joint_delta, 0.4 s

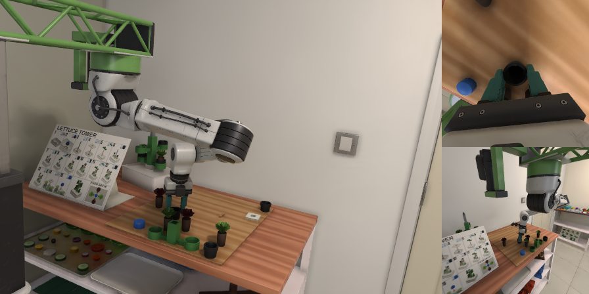R joints 90 85 -119 134 -115 63 4, 570 -87 60, 12 13 -98, 71 -71 -1, 44. Torso joints 500. Base. Camera -458 -707 570, 89 40 -21, 43 -90 10

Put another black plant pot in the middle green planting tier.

R435545624541605562571498 T499 B500500500
